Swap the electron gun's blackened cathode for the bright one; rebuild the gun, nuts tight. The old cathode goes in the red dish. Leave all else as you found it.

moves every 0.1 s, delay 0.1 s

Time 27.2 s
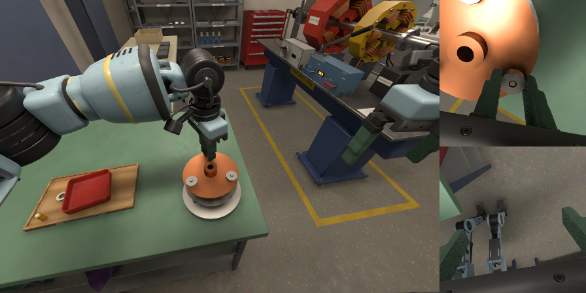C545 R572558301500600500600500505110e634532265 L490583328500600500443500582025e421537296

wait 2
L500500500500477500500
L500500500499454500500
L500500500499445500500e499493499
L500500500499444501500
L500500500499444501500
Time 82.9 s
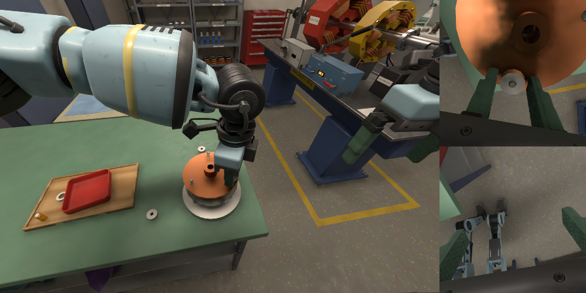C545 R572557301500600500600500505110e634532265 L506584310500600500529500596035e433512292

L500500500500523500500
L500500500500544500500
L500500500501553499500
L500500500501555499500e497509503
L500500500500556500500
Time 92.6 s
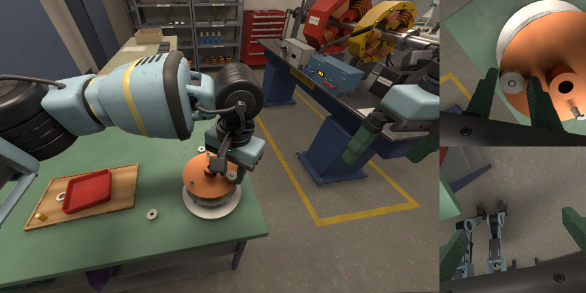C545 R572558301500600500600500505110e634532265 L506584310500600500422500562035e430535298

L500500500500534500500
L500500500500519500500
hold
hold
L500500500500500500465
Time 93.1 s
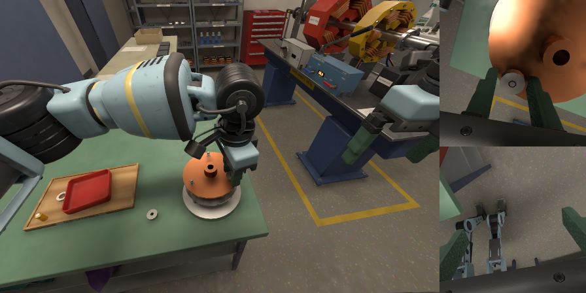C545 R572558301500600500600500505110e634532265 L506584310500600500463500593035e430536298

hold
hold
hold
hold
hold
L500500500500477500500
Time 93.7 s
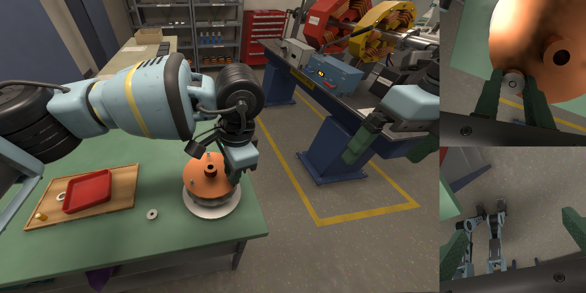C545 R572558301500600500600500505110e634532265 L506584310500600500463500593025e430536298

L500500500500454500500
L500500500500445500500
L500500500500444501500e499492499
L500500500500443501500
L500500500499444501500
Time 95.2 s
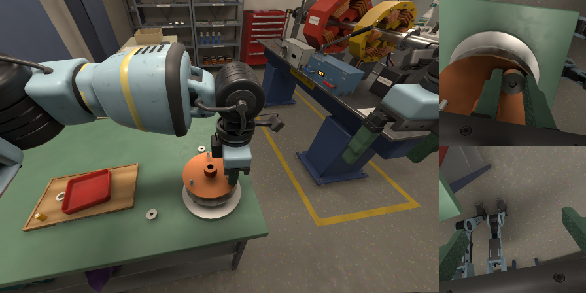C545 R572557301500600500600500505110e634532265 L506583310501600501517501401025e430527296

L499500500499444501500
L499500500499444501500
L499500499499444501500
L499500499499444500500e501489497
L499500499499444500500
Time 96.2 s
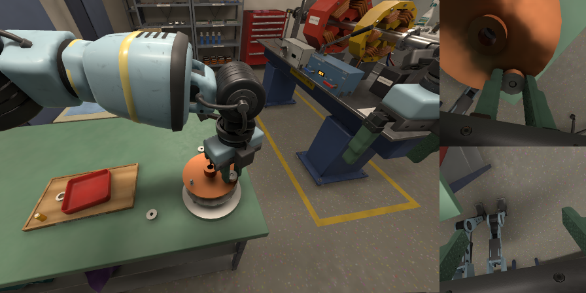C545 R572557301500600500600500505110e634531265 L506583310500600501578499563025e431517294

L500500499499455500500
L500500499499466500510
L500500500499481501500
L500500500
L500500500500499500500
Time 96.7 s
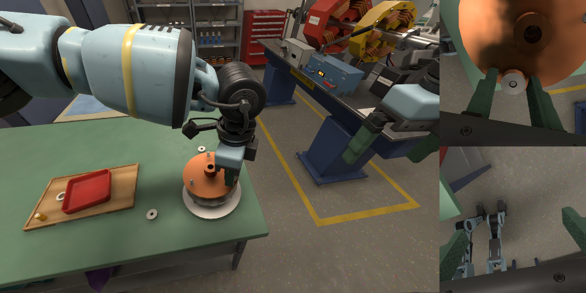C545 R572557301500600500600500505110e634532265 L506583310500600500526500597035e433513292

hold
hold
L500500500500523500500
L500500500500546500500
L500500501500555499500
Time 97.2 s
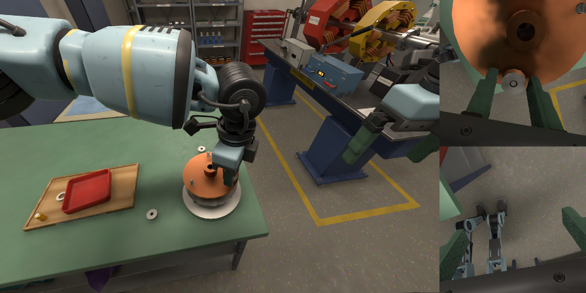C545 R572557301500600500600500505110e634532265 L506583309500600500547500588035e432514293

L500500501500556499500e497509503
L500500500500556499500
L500500499501556500500
L500500500501556499500
L500500500500556499500
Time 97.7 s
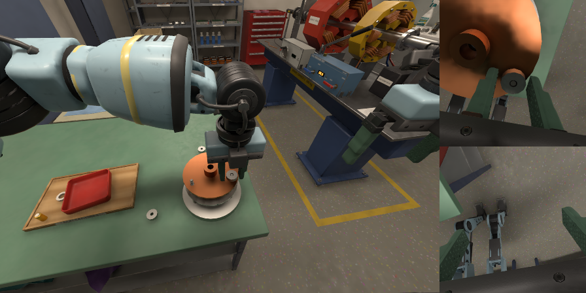C545 R572557301500600500600500505110e634532265 L506583309500600500600500504035e431520294

L500500500500556500500
L500500500501556500500
L500500500501556499500e498505501
L500500500500556499500
L500500500500556500500
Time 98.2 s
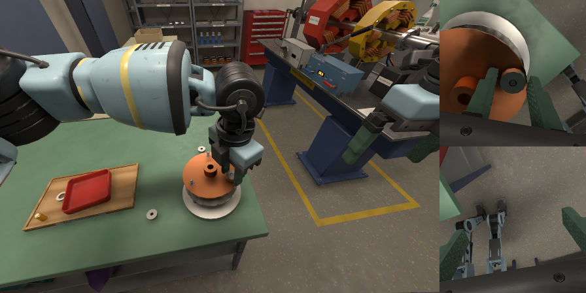C545 R572558301500600500600500505110e634532265 L506583310500600500545500411035e430526296

L500501500500556500500
L500500500500556499500
L500500500500556499500
L500500500501556500500
L500500500501556500500e501505501
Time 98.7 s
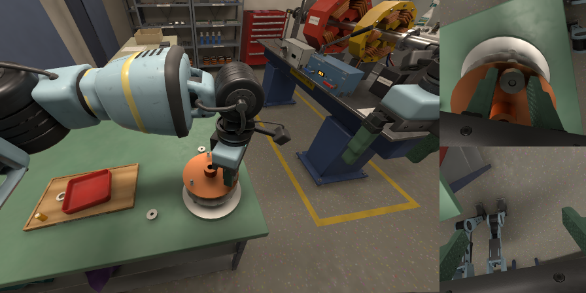C545 R572558301500600500600500505110e634532265 L506583310500600500454500411035e430530297

L500500500500556500500
L500500500500555499500
L500500500500556499500
L500501500500556500500e500502500
L501500500500556500500
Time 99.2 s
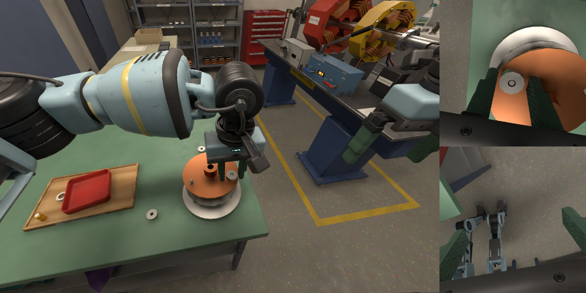C545 R572557301500600500600500505110e634532265 L506583310500600500400500495035e430533297

L501499500501556499500
L500501500501556499500
L499500500500554500500
L499500500500545500500
L500500500500534500500
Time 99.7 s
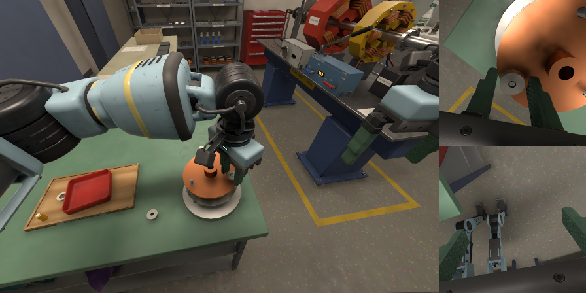C545 R572558301500600500600500505110e634532265 L506583310500600500448500585035e430536298

L500500500500519500500
hold
hold
L500500500500500500465
hold
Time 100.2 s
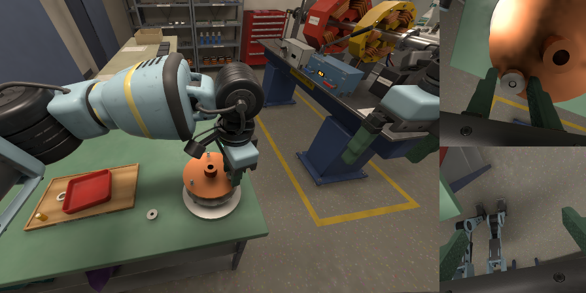C545 R572558301500600500600500505110e634532265 L506583310500600500463500593035e430537298

hold
hold
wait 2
L500500500500477500500
L500500500500454500500
L500500500500445501500e499491499
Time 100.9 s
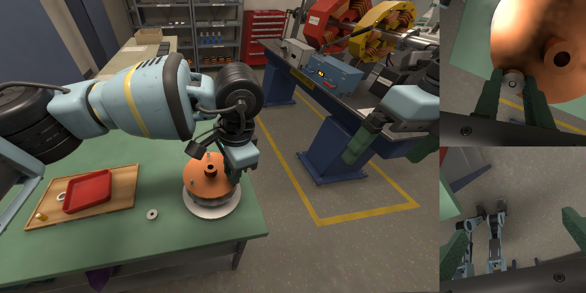C545 R572558301500600500600500505110e634532265 L506583310500600500443500582025e430536298

L500500500500444501500
L500500500500444501500
L500500501499444501500
L500500501499444501500
L500500501500444501500
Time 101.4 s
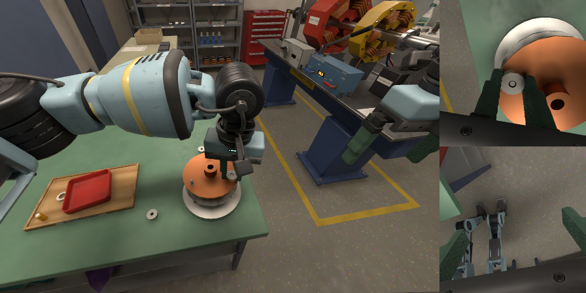C545 R572558301500600500600500505110e634532265 L506583310500600500400500493025e430533297

L499500501500444501500
L499500501500443501500e501492499
L499500500499443501500
L499500500499444501500
L499500500499444501500
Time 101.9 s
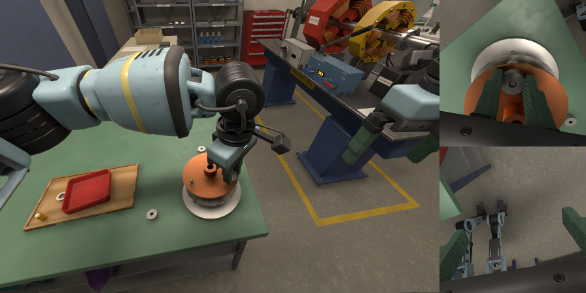C545 R572557301500600500600500505110e634532265 L506583310501600500447501415025e430530297

L499500500499444501500e501489498
L499500500499444501500
L499500500499444501500
L499500500499444501500
L499500500499444501500
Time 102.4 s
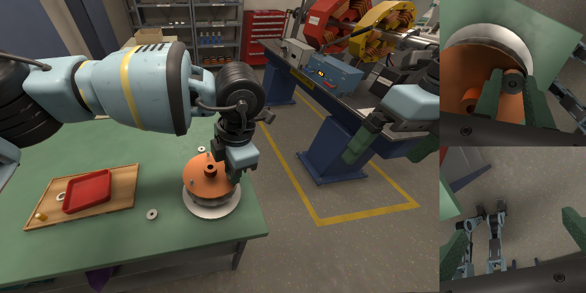C545 R572558301500600500600500505110e634532265 L506583310501600501555501417025e430525296

L499500499499444500500
L499500499499444500500e502489497
L499500499499444501500
L499500499499444500500
L499500499499444500500
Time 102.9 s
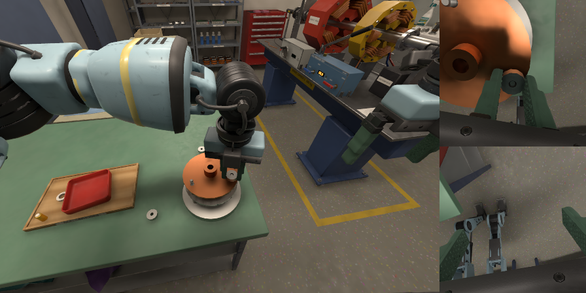C545 R572558301500600500600500505110e634532265 L506583310500600501600500496025e431521295

L500500499499444501500
L500500499499444501500e503488496
L500500499499446500500
L500500499499455500500
L500500499499466500510
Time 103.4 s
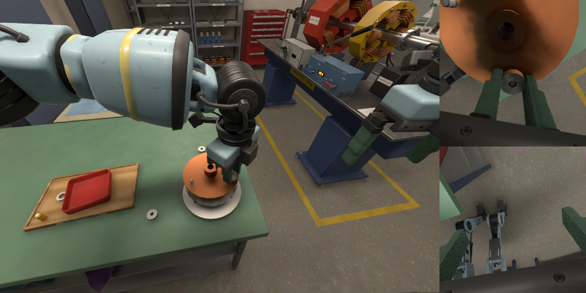C545 R572558301500600500600500505110e634532265 L506583310500600501555499583025e432515293

L500500499499481500500
hold
hold
hold
hold
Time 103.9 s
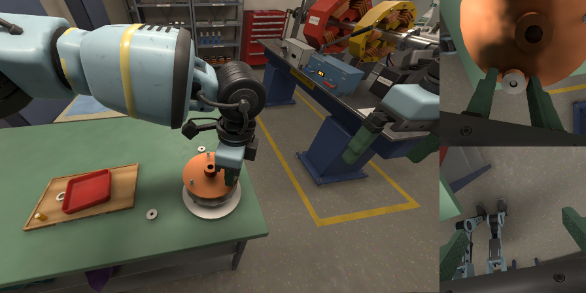C545 R572557301500600500600500505110e634532265 L506583309500600500526499597035e432513292

L500500501500522500500
L500500501500543500500e499508503
L500500500500552500500
L500500500500553500500
L500500500500553499500
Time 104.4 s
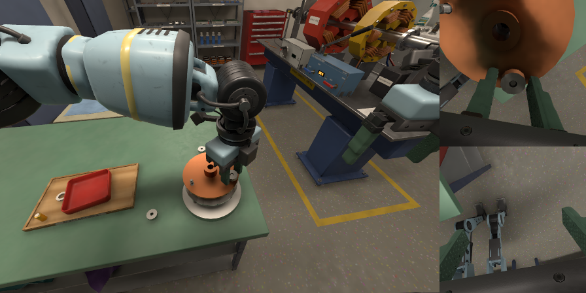C545 R572557301500600500600500505110e634532265 L506583310500600500576500564035e432516293

L500500500500552499500
L500500500501553499500
L500501500501553499500e499507502
L500500500500553500500
L500500500500553500500
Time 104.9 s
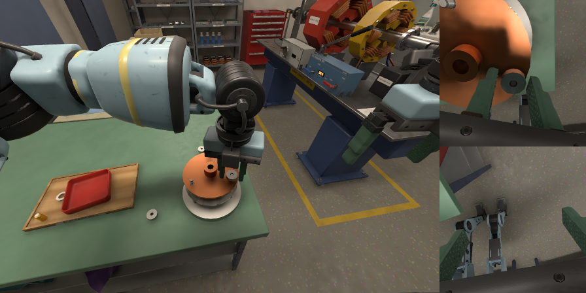C545 R572557301500600500600500505110e634532265 L506583310500600500596500472035e430522295

L501500500500552499500
L500500500500552499500
L500500500501553499500
L500501500501553500500e500505501
L500500500500553500500
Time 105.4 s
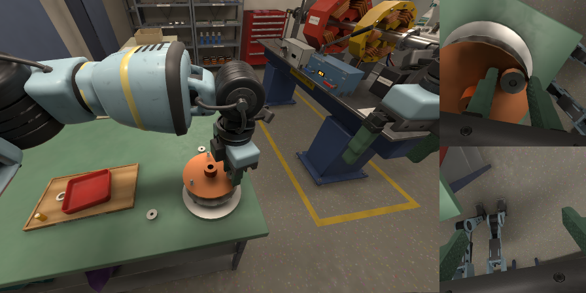C545 R572557301500600500600500505110e634532265 L506583309501600500530500405035e430527296

L500500500500552500500
L500501500500552499500
L500500500500553499500
L500499500501553500500
L500500500501552500500e501504501
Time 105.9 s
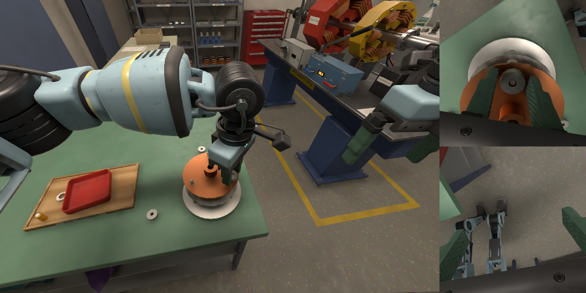C545 R572558301500600500600500505110e634532265 L506583310500600500438500422035e430531297

L500500500500553499500
L500500500500551499500
L500499500500543500500
L500500500500532500500
L500501500500518500500
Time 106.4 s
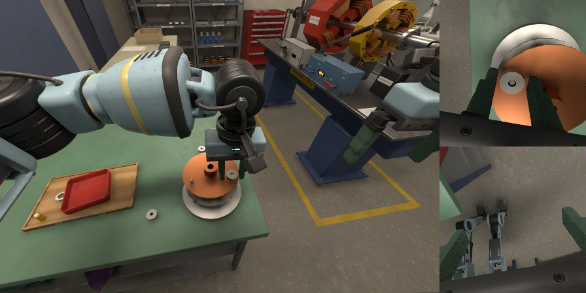C545 R572557301500600500600500505110e634531265 L506582309500600500400500503035e430533297

Le499496499
L500500500
L500499500500500500465
L500501500500500500500
hold
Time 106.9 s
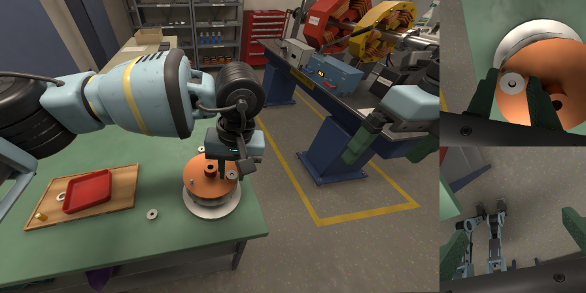C545 R572558301500600500600500505110e634532265 L506583310500600500400500509028e430533297

hold
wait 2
L500500501500478500500
L500500501500456500500
L500500501500448501500
L500500500500448501500
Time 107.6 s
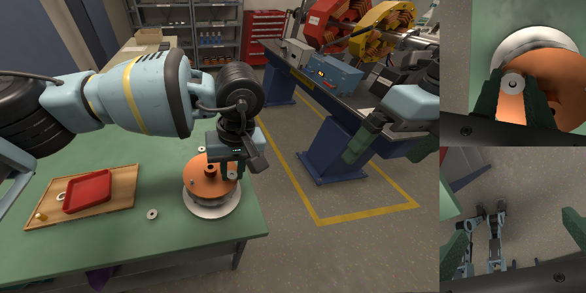C545 R572558301500600500600500505110e634532265 L506583310501600500403501478026e430533297

L499500500500447501500
L499500500499447501500
L499500500499448501500e501492499
L499500500499448501500
L499500500500448501500
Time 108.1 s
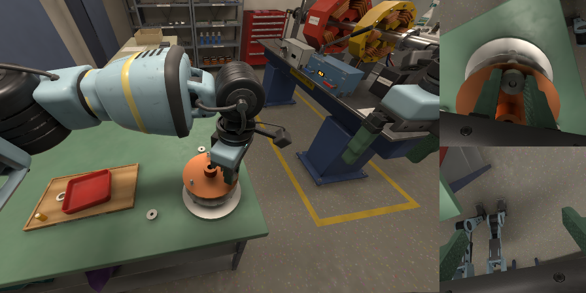C545 R572557301500600500600500505110e634532265 L506583310501600500464500407026e430529297

L499500500499448501500
L499500500499447501500
L499500500499447501500
L499500500500448500500e500488498
L499500500500448500500
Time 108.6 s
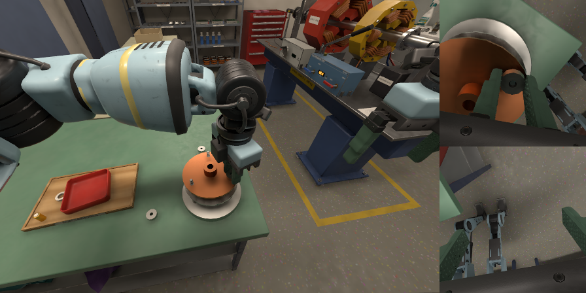C545 R572557301500600500600500505110e634531265 L506582309500600500557500418026e430526296

L499500499499448501500
L499500499499448501500
L499500499499448501500
L499500499499448501500
L500499499499448501500
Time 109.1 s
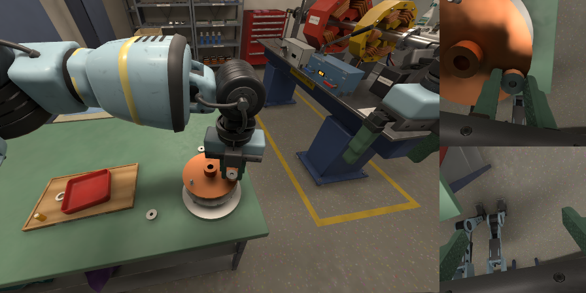C545 R572557301500600500600500505110e634531265 L506582310501600500600499500026e430521295

L500498499500447501500
L500498500500448501500e502485495
L500498500500450500500
L500498500500457500500
L500499500500468500500
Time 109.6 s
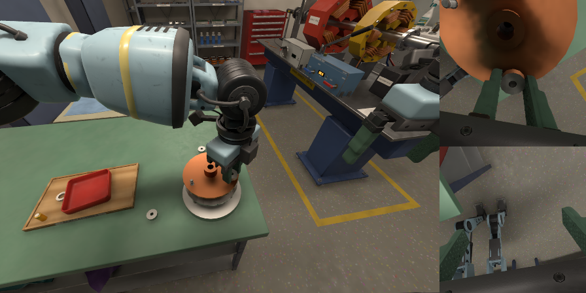C545 R572557301500600500600500505110e634531265 L506582310500600500557500582026e432515293

L500499500499483500500
L500500500499494500500
L500500500
hold
L500498500
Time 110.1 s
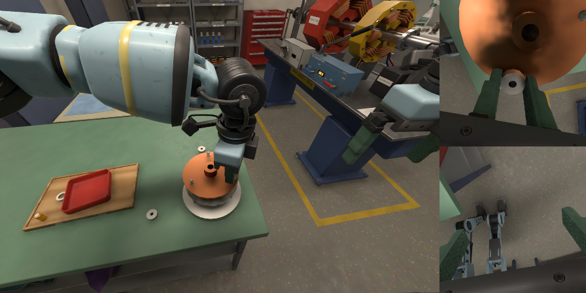C545 R572557301500600500600500505110e634532265 L506582310500600500529500596026e432513292

L500492500
L498486501500502500500
L489484503501511500500
L478486507500522500500
L463492512500532500500
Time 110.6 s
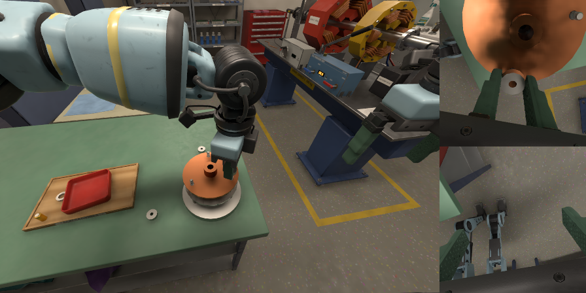C545 R572557301500600500600500505110e634532265 L503576310500600500540499592026e427511291

L451498515500539500500
L445501517500542500500
L445501517500543500500
L446501517500544500500e457512487
L447502517501544500500e461510485
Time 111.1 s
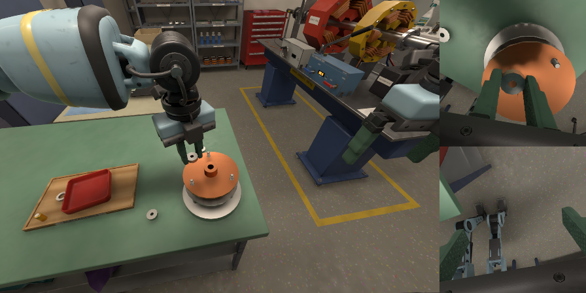C545 R572557301500600500600500505110e634532265 L479575317500600500588500548026e408517288

L447506516501543500500
L450514516500543500500
L462529512500543500500
L476544508500544500500
L489553503501544500500e494526501
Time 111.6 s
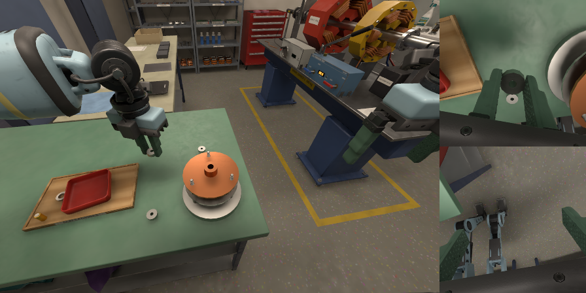C545 R572557301500600500600500505110e634531265 L452581325501600500595499470026e390527280

L497554501501540500500
L501546499501527499500
L501535499500512499500
L501521500
L501511500500500500514
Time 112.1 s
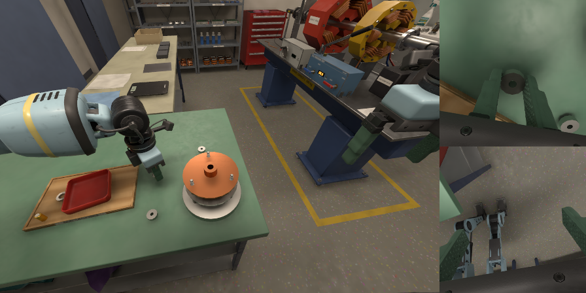C545 R572558301500600500600500505110e634532265 L449607326500600500564500423026e388540281

L500504500
hold
hold
hold
hold
L500492500
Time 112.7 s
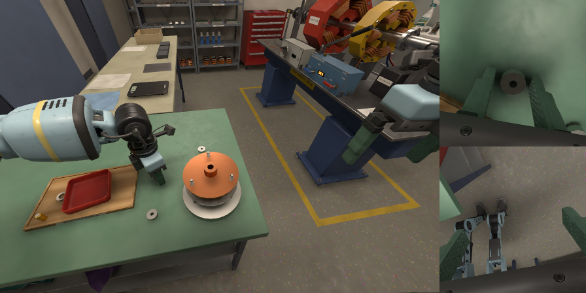C545 R572558301500600500600500505110e634532265 L449610326500600500564500423040e388541282

L500483500
L500469500
L500458500e499478497
L502451500e501473497
L505451499
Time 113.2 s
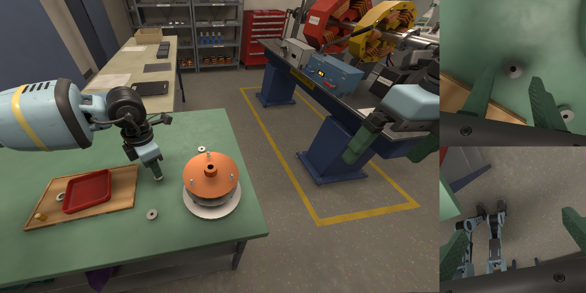C545 R572558301500600500600500505110e634532265 L449598326501600500564500423040e387535280

L516456495
L529464492500500500508
L540478489
L546490487
L549497486
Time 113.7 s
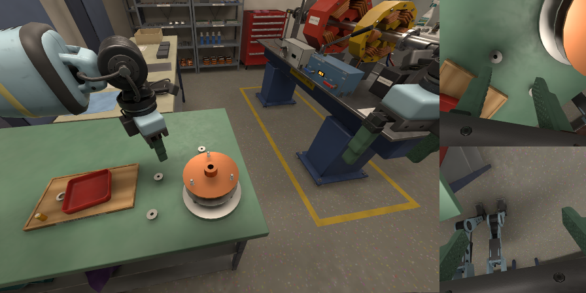C545 R572557301500600500600500505110e634532265 L463576322501600500564500423048e398524285

L549499486
L548499486e537492513
L545499487
L534499490
L521501493
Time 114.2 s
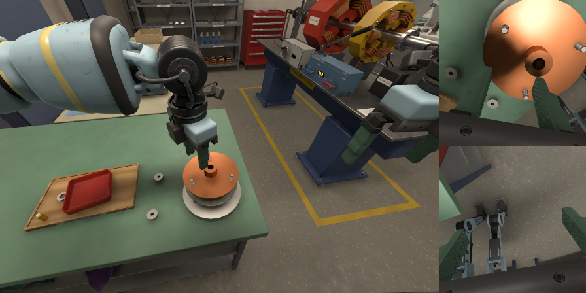C545 R572558301500600500600500505110e634532265 L489576316500600500564500423048e416522292

L510500497
hold
hold
hold
L500508500500499501500
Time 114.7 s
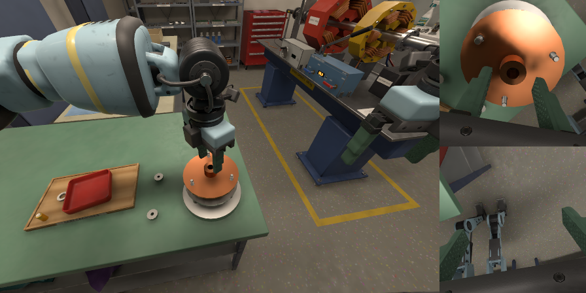C545 R572558301500600500600500505110e634532265 L493576315501600500564500423048e418521293

L500516500500497501500
L500520500500495500500
L500518500500495500500
L500512500500497500500
hold
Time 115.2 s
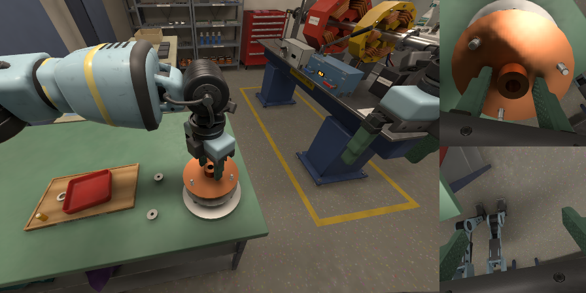C545 R572558301500600500600500505110e634532265 L493585315500600500569500427048e419525294

hold
L500500500500500500460
L500500500500500500460
L500500500500500500460
L500500500500500500467
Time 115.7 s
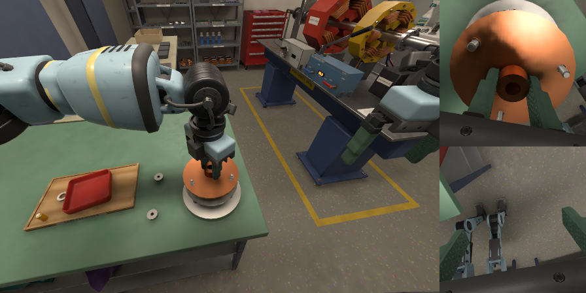C545 R572558301500600500600500505110e634532265 L493585315500600501569500428033e419525294

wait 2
L500495500
L500489500
L500481500
L499476501
L493476506
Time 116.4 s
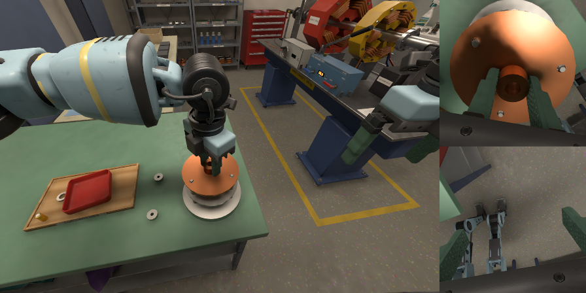C545 R572558301500600500600500505110e634532265 L493580314500600500569500428033e419524294

L485481514
L475489524
L466496531
L461499535e480505495
L460500536e483503495
